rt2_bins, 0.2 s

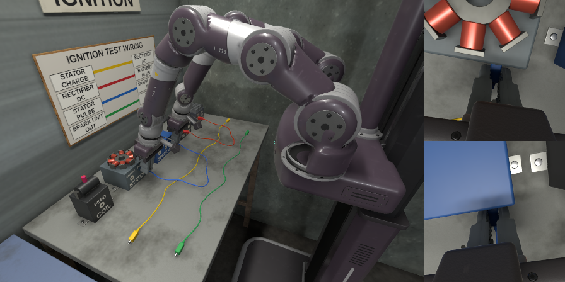R 558 -41 52, 26 -1 -97, 0 -100 1, 12. L 556 157 53, 26 0 -97, 0 -100 0, 12. Base. Camera 119 619 535, 32 -79 -53, -92 -39 1

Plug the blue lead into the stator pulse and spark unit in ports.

0 124 128 127 129 132 128 255 124 128 127 128 132 128 255 128 128 128
